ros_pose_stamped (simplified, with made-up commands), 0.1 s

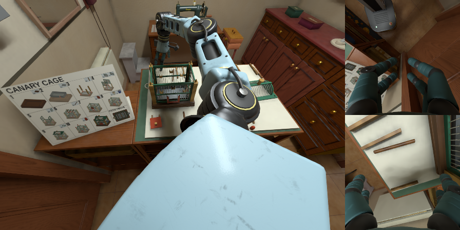R 511 -604 116, 10 6 -99, -27 96 3, 112, tips 18 -80 123, 19 79 123, -19 79 123, -19 -80 123. L 403 259 351, 0 0 -100, 20 98 0, 21, tips 19 18 131, 19 -18 131, -19 -19 131, -19 18 131. Base. Head -58 57. Camera 91 -60 559, 29 -46 -84, -85 -53 0
right_pose: {position: {x: 0.5106, y: -0.6038, z: 0.1162}, orientation: {x: -0.133, y: 0.989, z: 0.024, w: 0.052}}
right_gripper: {position: 0.1117}
right_thumb: {thumb_x: 0.0183, thumb_y: -0.0799, thumb_z: 0.1231}
right_index: {index_x: 0.0186, index_y: 0.0791, index_z: 0.1228}
right_middle: {middle_x: -0.0186, middle_y: 0.0794, middle_z: 0.1227}
right_ring: {ring_x: -0.0186, ring_y: -0.0796, ring_z: 0.1231}
left_pose: {position: {x: 0.4035, y: 0.2592, z: 0.3511}, orientation: {x: -0.100, y: -0.995, z: -0.002, w: 0.002}}
left_gripper: {position: 0.0206}
left_thumb: {thumb_x: 0.0188, thumb_y: 0.0183, thumb_z: 0.1308}
left_index: {index_x: 0.0186, index_y: -0.0185, index_z: 0.1313}
left_middle: {middle_x: -0.0186, middle_y: -0.0185, middle_z: 0.1308}
left_ring: {ring_x: -0.0186, ring_y: 0.0184, ring_z: 0.1314}
base: {forward: 0.0000, left: 0.0000, turn_left: 0.000}
head: {pan: -1.007, tilt: 1.000}

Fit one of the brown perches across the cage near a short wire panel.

right_pose: {position: {x: 0.4738, y: -0.6291, z: 0.0740}, orientation: {x: -0.232, y: 0.970, z: 0.017, w: 0.064}}
right_thumb: {thumb_x: 0.0183, thumb_y: -0.0798, thumb_z: 0.1231}
right_index: {index_x: 0.0186, index_y: 0.0789, index_z: 0.1229}
right_middle: {middle_x: -0.0186, middle_y: 0.0794, middle_z: 0.1233}
right_ring: {ring_x: -0.0186, ring_y: -0.0795, ring_z: 0.1232}
left_pose: {position: {x: 0.4034, y: 0.2591, z: 0.3511}, orientation: {x: -0.100, y: -0.995, z: -0.003, w: 0.002}}
left_gripper: {position: 0.0207}
left_thumb: {thumb_x: 0.0187, thumb_y: 0.0185, thumb_z: 0.1304}
left_index: {index_x: 0.0186, index_y: -0.0184, index_z: 0.1313}
left_middle: {middle_x: -0.0186, middle_y: -0.0184, middle_z: 0.1315}
left_ring: {ring_x: -0.0186, ring_y: 0.0183, ring_z: 0.1315}
base: {forward: -0.0001, left: 0.0000, turn_left: 0.000}
